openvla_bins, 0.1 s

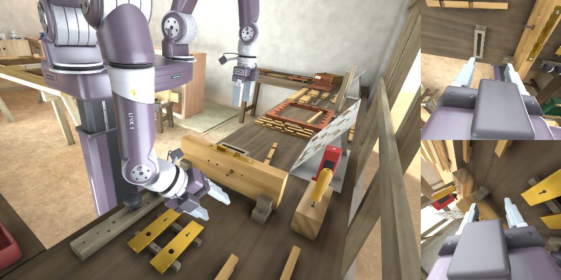R 9 164 541, 65 53 54, -73 63 25, 60. L 116 -146 806, -6 89 45, -57 34 -75, 68. Base. Camera 504, 7 -89 -45

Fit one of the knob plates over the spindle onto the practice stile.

123 129 123 125 133 141 162 128 128 128 128 128 128 185 128 128 128
